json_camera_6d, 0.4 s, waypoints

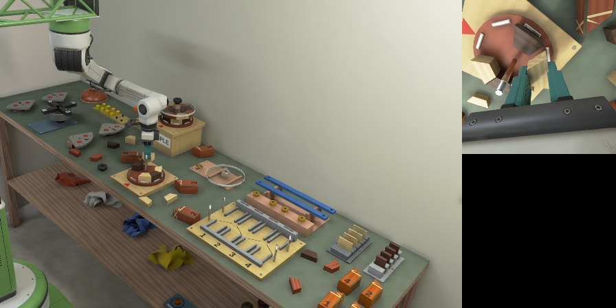R -361 2 2080, -10 87 48, -6 -48 87, 29. Base. Camera 1126, 10 -87 -48
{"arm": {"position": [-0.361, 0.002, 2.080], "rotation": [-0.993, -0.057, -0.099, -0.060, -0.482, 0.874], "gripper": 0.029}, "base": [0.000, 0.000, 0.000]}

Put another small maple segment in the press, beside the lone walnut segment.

{"arm": {"position": [-0.366, 0.013, 2.089], "rotation": [-0.994, -0.056, -0.098, -0.059, -0.482, 0.874], "gripper": 0.020}, "base": [0.000, 0.000, 0.000]}
